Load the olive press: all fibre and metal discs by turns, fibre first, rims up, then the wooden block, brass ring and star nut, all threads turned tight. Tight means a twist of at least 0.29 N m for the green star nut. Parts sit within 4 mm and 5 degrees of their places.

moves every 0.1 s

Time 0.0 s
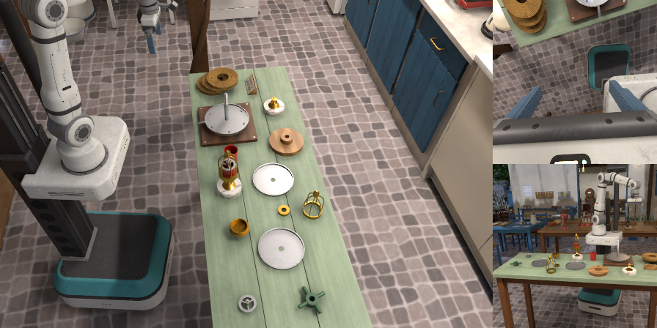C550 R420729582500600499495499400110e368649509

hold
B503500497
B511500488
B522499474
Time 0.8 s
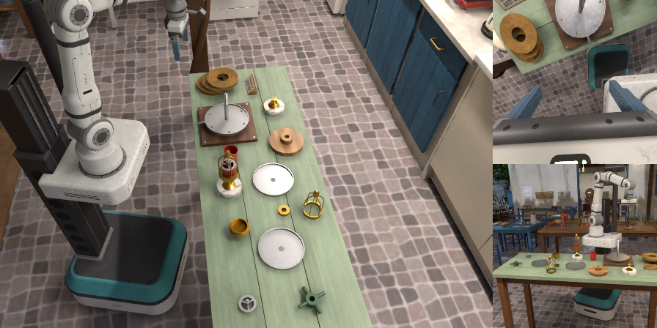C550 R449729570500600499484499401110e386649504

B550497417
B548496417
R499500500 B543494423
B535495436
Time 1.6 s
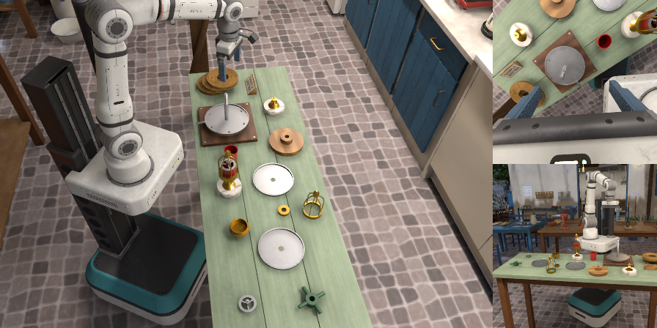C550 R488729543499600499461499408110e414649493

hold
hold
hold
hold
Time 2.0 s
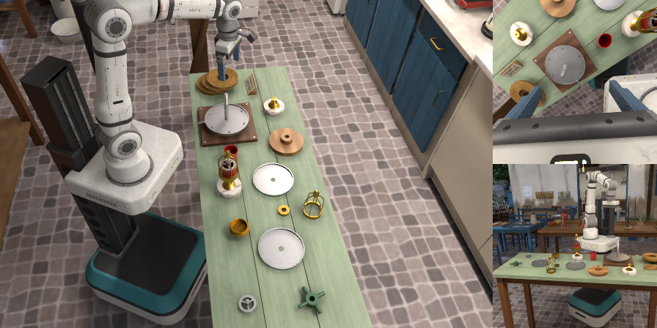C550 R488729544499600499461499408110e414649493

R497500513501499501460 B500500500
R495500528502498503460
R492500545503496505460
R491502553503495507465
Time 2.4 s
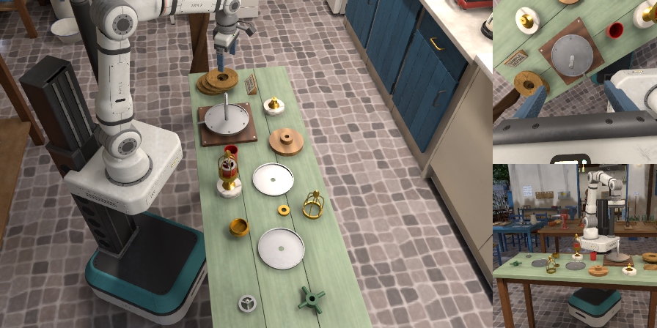C550 R485729556495600502465500406090e417650497

R491508556503495508500
R489516554503495508500
R491529547503495508500
R493541539503495508500
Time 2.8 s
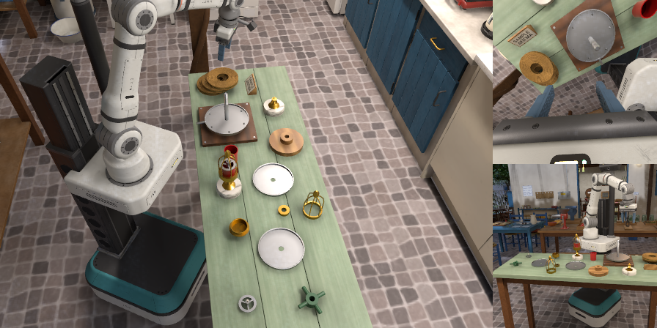C550 R482737577483598504471500404068e427654509

R494548534503496508500
R493550532503496507500
R494550530502496507500
R494550530502496507500
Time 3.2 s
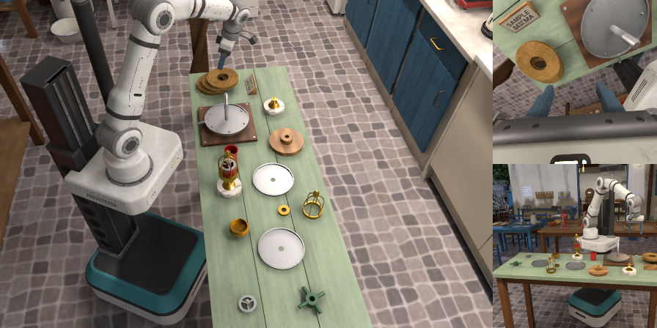C550 R480757589473596506477500403068e436662522

R494550530502496507500
R494550530502495507500
R494550529502495507500
R494548528502496507500
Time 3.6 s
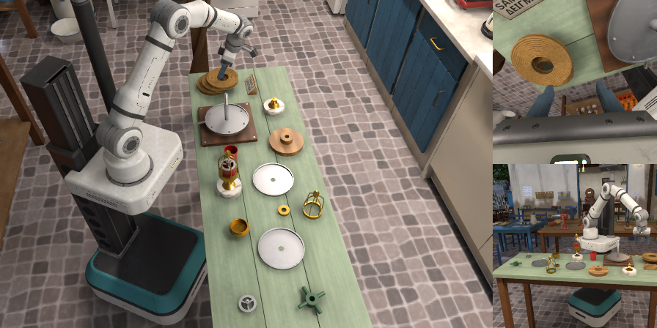C550 R477778602463593506483500401068e445675536

R495539523501497505500
R496528517501498504500
R498515509
hold
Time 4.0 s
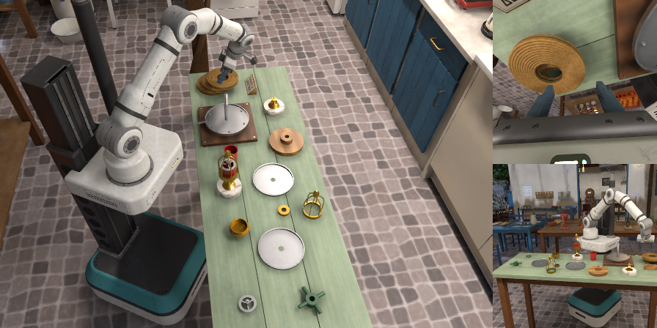C550 R476788608458591506486500401068e450685544

hold
hold
hold
R499509501
R497517501
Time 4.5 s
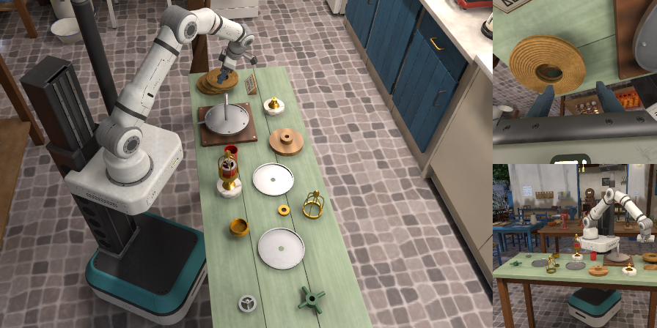C550 R476789608458591506486501401068e450685544

R497522501
R498520501
R499517500
R499514500
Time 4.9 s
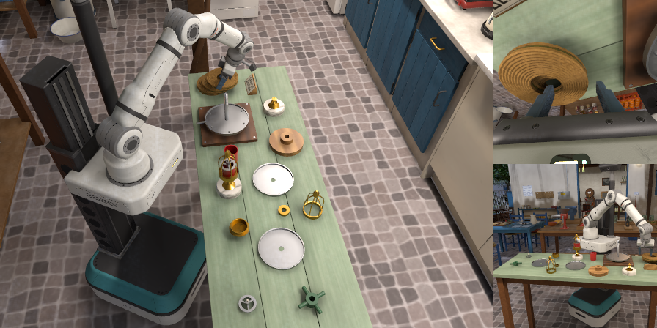C550 R475797608458591506486500401068e452689547

R500508500
hold
hold
hold
R500499499500500500460
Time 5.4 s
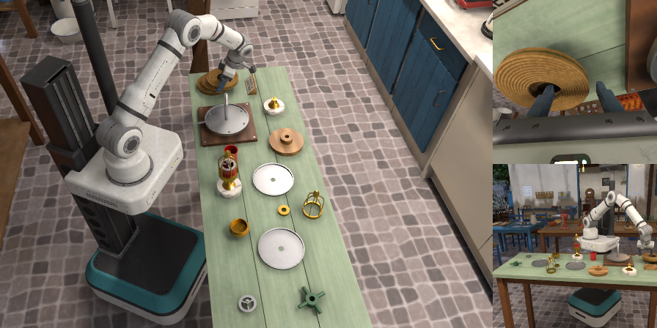C550 R475799608458591506486500401068e452690547

R500500499500500500460
R500500500500500500460
R500500500500500500460
R500499500500500500460
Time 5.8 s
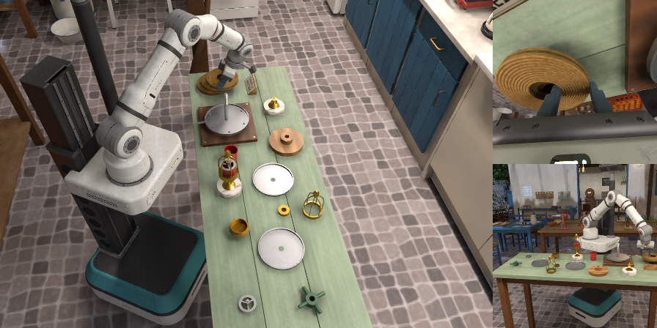C550 R475799608458591506486500401046e452690547

R500500500500500500460
R500500500500500500490
R500500500500500500490
R500494500500500500490
R500483500
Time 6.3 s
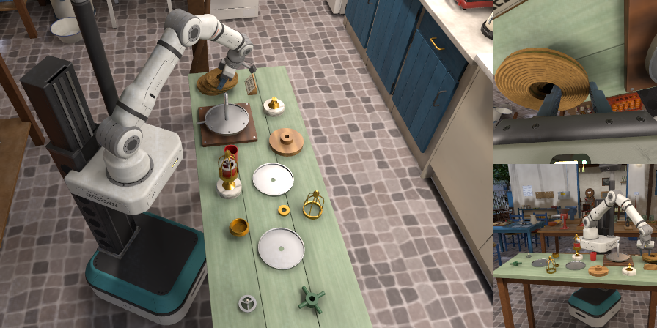C550 R475798608458591506486500401045e452689547

R501470498
R502459493
R504453487
R506449482
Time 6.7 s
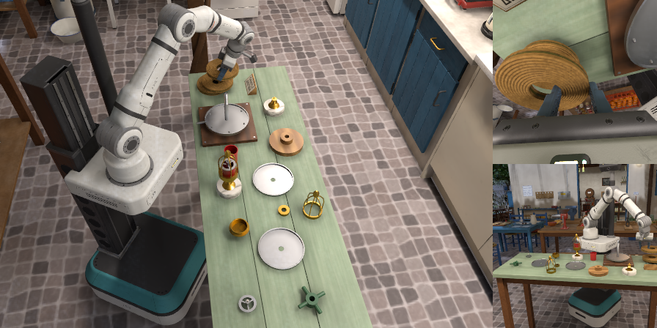C550 R476784605458591506486500401045e449682542

R508449479
R508449478
R509454475
R511463469
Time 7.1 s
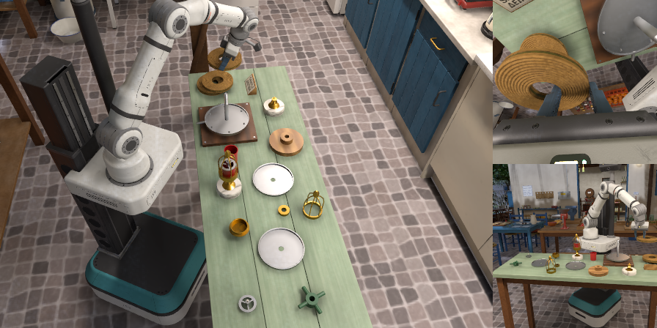C550 R480762595459591506486500401045e445672532

R512476467
R511489470
R507497480
R503500491
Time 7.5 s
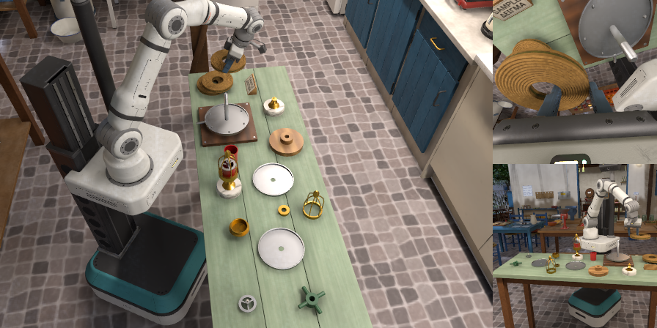C550 R483758584458591506486500401045e444667524

R501500498
hold
hold
R500500488
R499500474
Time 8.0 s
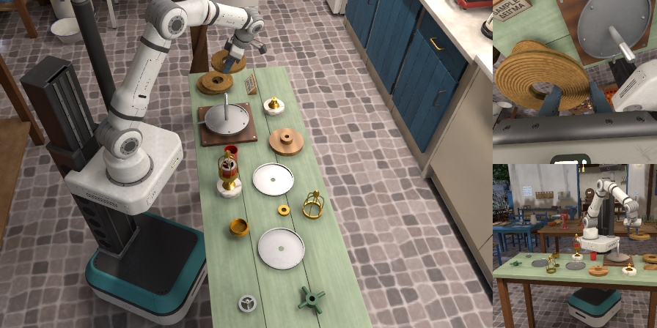C550 R483758583458591506486500401045e444667523

R499500460
R498500453
R498501450
R498501449
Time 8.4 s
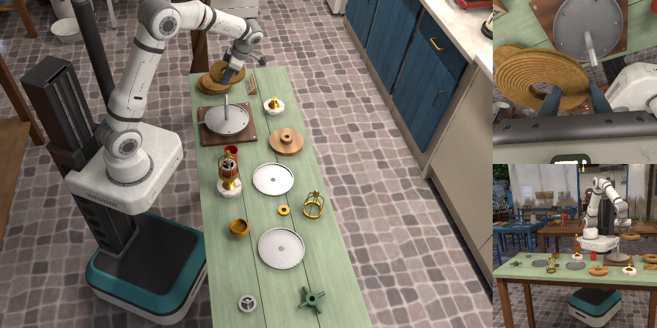C550 R482759565458591507486501401045e441661513

R499503451
R499506455
R499513469
R499521484
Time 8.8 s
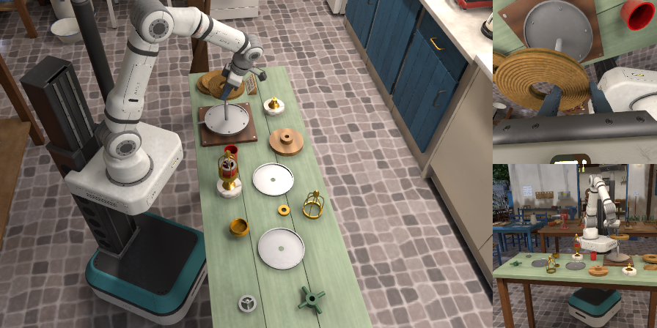C550 R481762548458591507486501401045e438658506

R500529496
R501534500
R500538500
R500541500
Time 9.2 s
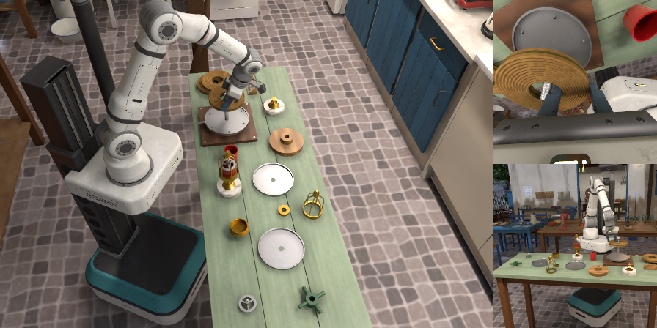C550 R481775547458590506486500401045e444661509

R500543500
R500542500
R500536500
R500529500
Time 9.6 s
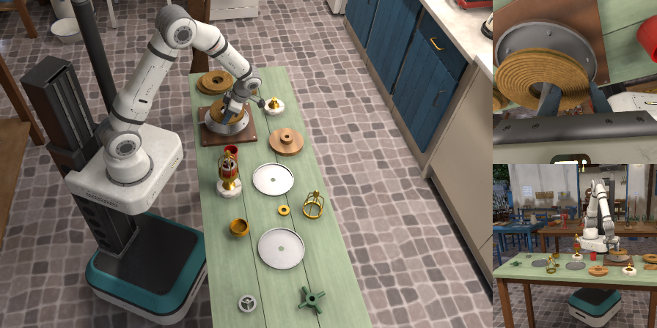C550 R481792547458590506486500401045e453668514

R500522500
R500516500
R500508500
hold
